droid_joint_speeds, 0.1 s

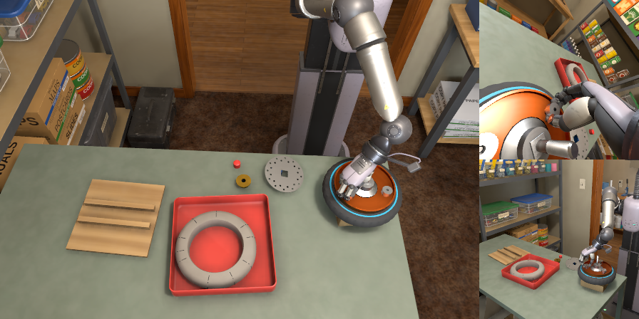R joints 124 -14 18 71 -56 -55 109, 603 -48 120, 0 0 -100, 60 -80 0, 18, tips 12 23 104, 20 54 105, 5 54 105, -8 36 47. Torso joints 831. Base. Camera 1128 -301 984, -58 -3 -81, -5 100 0

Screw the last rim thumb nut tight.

[0.40, 0.38, 0.22, 0.94, -0.86, 1.04, -0.42, 0.75, -0.003, -0.024, 0.000, 0.007, 0.022, 0.000, 0.001, 0.023, 0.002, 0.000, 0.000, 0.000, -0.001, 0.000, 0.000, 0.00]
